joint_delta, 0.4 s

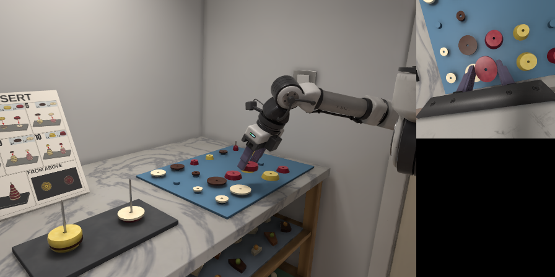R joints 84 84 -80 137 -106 84 49, 652 -89 82, 44 3 -90, 5 -100 -1, 47. Torso joints 622. Base. Camera 174 530 352, 70 -67 -25, -69 -72 2

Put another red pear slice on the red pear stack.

R328553535487519548659499
